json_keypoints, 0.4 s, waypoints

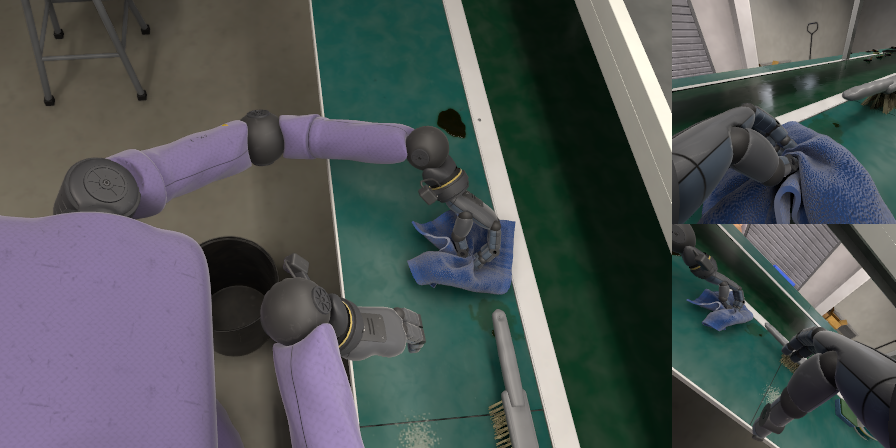R 523 -4 944, 0 0 -100, 100 0 0, 83, tips 17 -11 104, 26 92 107, 7 92 107. L 734 179 771, -12 -60 -79, -96 26 -5, 2, tips 18 -28 105, 26 -46 107, 7 -46 107. Camera 415 -280 1767, 9 48 -87, 99 -13 3
{"right": {"points": [522.9, -4.2, 1064.3, 471.5, -4.3, 944.3, 574.1, -4.3, 944.2], "thumb": [16.7, -10.8, 104.2], "index": [26.3, 91.7, 106.6], "middle": [7.2, 91.7, 106.6]}, "left": {"points": [748.7, 251.2, 865.3, 723.5, 181.6, 770.2, 744.5, 175.9, 771.3], "thumb": [18.3, -28.4, 105.0], "index": [26.3, -45.7, 106.9], "middle": [7.2, -45.7, 106.9]}}

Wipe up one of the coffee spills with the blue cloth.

{"right": {"points": [523.3, -4.1, 1063.9, 471.9, -4.2, 944.0, 574.5, -4.2, 943.9]}, "left": {"points": [745.1, 188.1, 860.7, 721.7, 115.0, 767.9, 741.2, 110.5, 768.7], "thumb": [21.6, -62.3, 88.0], "index": [26.3, -22.7, 91.2], "middle": [7.2, -31.8, 99.3]}}
